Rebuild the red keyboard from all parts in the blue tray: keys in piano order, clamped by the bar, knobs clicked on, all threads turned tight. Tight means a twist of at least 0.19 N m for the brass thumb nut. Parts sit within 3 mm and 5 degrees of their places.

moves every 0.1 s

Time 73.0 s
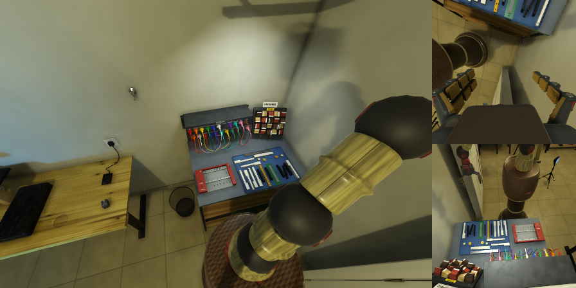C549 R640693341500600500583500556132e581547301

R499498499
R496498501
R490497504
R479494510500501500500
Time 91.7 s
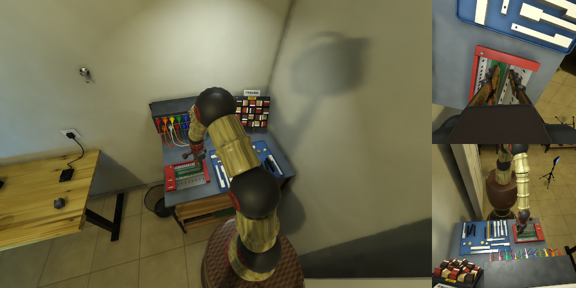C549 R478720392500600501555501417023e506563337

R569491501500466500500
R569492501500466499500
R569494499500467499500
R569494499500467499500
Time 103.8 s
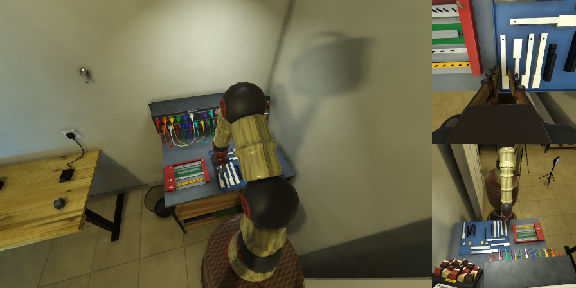C549 R510721380500600500596500527023e521558333

R500505499501502500500
hold
hold
hold
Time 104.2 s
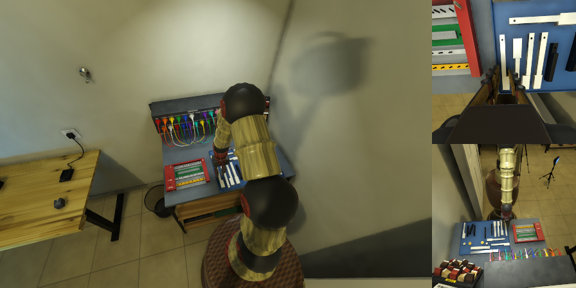C549 R510722380500600500597500526023e521559334

hold
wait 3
R499498498
hold
hold
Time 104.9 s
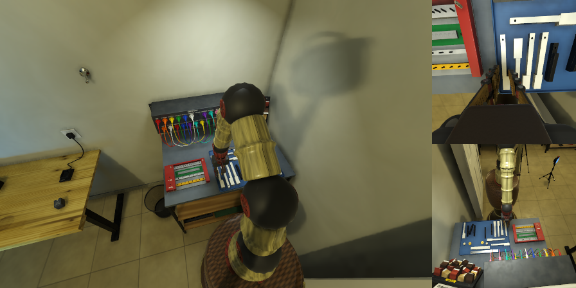C549 R509722380500600500597500526023e520559333

hold
R501503500
R501509501
R500515500
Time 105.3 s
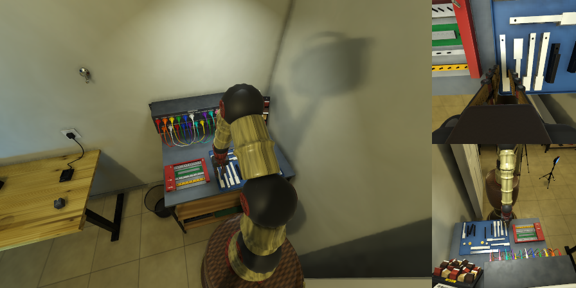C549 R510725380500600500597500526023e520560335

R500517500
R500513499
R500508499500500500486
R500503499
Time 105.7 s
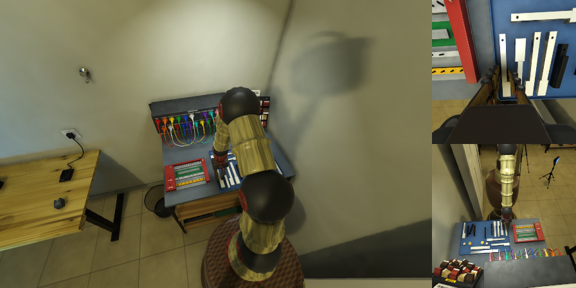C549 R509730380500600500597500526022e519565338

hold
hold
hold
R500499499
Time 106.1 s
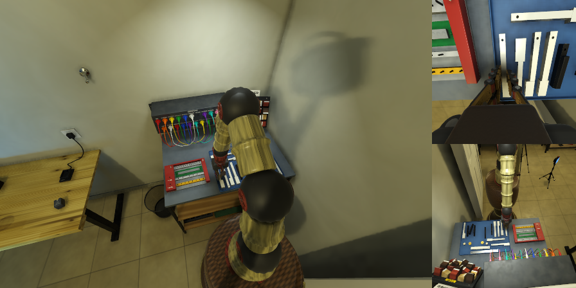C549 R509731380500600500597500526012e519565339

hold
R500499499500500500496
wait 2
R500493499
R499487499
R493479499
